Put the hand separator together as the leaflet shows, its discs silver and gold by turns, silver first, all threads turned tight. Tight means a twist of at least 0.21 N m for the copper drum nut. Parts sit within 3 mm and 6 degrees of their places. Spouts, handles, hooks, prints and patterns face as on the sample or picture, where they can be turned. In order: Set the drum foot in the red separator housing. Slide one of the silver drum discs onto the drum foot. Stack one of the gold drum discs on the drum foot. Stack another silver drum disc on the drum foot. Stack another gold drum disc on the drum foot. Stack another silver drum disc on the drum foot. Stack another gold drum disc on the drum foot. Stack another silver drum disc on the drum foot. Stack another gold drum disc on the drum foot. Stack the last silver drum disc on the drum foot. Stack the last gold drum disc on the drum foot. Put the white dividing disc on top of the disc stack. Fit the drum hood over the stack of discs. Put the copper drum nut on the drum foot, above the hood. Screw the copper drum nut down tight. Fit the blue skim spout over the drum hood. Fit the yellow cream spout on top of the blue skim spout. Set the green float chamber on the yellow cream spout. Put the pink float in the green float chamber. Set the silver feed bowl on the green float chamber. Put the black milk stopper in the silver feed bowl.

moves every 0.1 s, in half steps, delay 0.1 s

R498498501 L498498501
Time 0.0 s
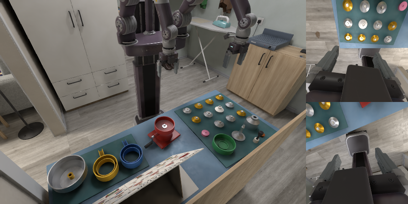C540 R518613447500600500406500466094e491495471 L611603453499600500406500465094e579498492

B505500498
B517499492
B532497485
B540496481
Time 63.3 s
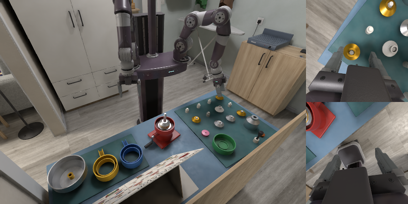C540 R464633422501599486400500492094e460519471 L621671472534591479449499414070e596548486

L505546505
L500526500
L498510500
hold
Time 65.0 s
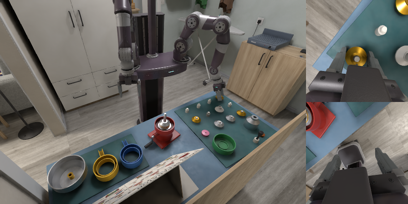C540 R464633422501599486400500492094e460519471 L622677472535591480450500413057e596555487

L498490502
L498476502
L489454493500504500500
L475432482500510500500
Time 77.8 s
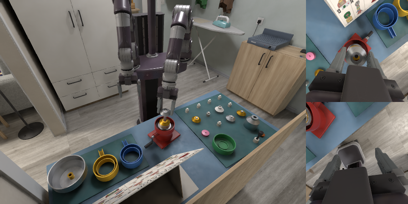C540 R463633422501599486400500492094e460518470 L511635388489591461404500529057e533538462

L500528502
L500554502
L500570502
L500562502
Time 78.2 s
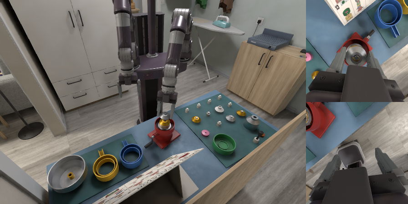C540 R463633422501599486400500492094e460518471 L511645388489592461404500529057e532543457

L502542502
L502520502
hold
hold
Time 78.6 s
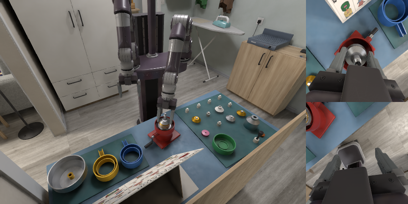C540 R463633422501599486400500492094e460518471 L511651388489591461404500529057e531547455

hold
hold
hold
hold
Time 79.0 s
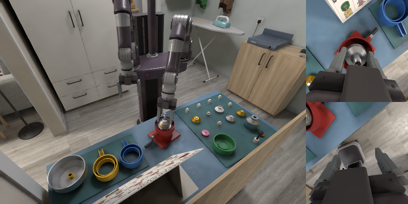C540 R463633422501599486400500492094e460518470 L511651388489591461404500529057e531547455

L502498502500500500513
hold
hold
hold
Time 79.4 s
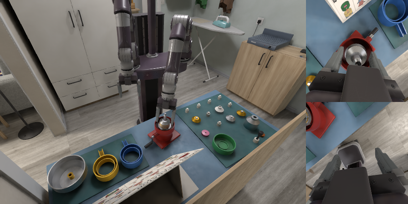C540 R463633422501599486400500492094e460518470 L511651388489591461404500529070e531547455

hold
L504494511
L507490524
L521488544500498500500
L536486561500496500500
L559494568500492500500
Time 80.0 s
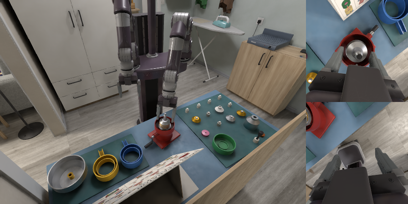C540 R463633422501599486400500492094e460518471 L514650394489591461404500528070e533542460

L575504566500486500500
Re500500502 L591518553500480500500e536482502
L600528539500476500500e540496486
L604536529500474498500e543508481
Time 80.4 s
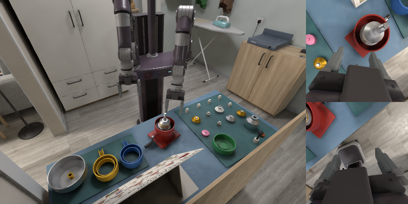C540 R463633422501599486400500492094e460518471 L529651406493591459401500517070e541538462

L607538528500474498500e549518484
L606538530500472500500e552522485
L604538529500472500500e554524485
L595544525500474498500e551532481
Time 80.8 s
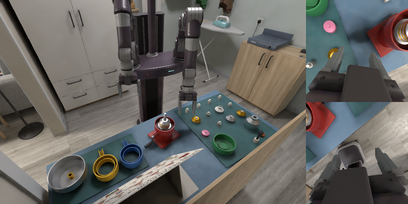C540 R463633422501599486400500492094e460519471 L550659411500591459400499499070e551542459

L582552520500476498500e546540475
L554560514500484498500
L527564508500492498500
L509554504
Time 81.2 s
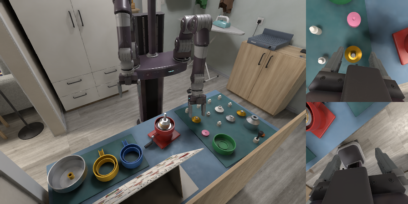C540 R464633422501599486400500492094e460519471 L564670415506591460401500485070e558551453

L503538503498498500500
L502518502
hold
hold
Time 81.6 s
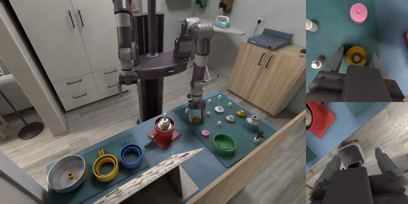C540 R463633422501599486400500492094e460519471 L565677415507591459401500484070e559556451

hold
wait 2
L498498500
hold
hold
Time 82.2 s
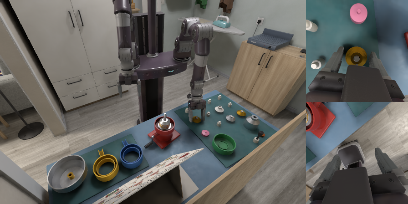C540 R464633422501599486400500492094e460519471 L565677415507591459401500484070e559556451

hold
L500498502500500500483
hold
hold
hold
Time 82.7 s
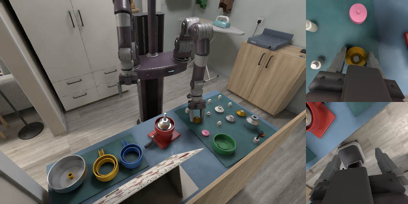C540 R463633422501599486400500492094e460519471 L565677415507591460401500484056e559556451

L500494502
L500482502
L498462500
L490438498500502500500
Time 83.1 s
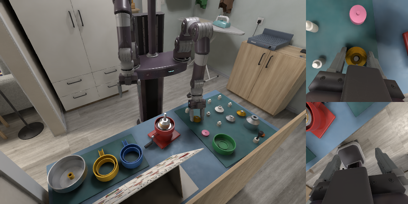C540 R464633422501599486400500492094e460519471 L564672415507591460401500484056e558553452

L474422490500508500500
L450420477500516500500
L430424466502520500500
L423426460500522500500
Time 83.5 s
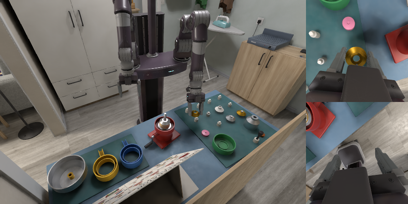C540 R463633422501599486400500492094e460519471 L554656409502591459400500495056e552541459

L421426460500522500500
L418426461500522500500
L418426461500520500500
L416424461500520500500
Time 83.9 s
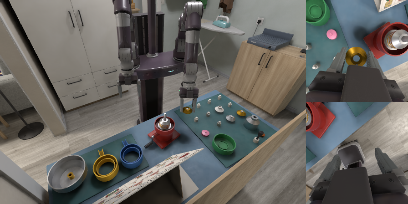C540 R463633422501599486400500492094e460519471 L540644402497591459400500508056e545533464

L415430461500520500500
L409444457500520500500
L410466455500518502500
L413492458500518502500
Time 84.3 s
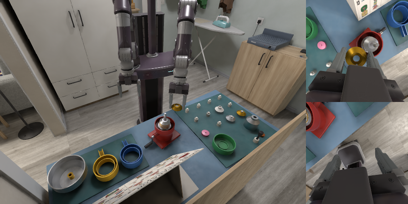C540 R463633422501599486400500492094e460519471 L522632393492592460402501521056e538532465

L430510466500514502500
L452514477498510502500
L474510488
hold
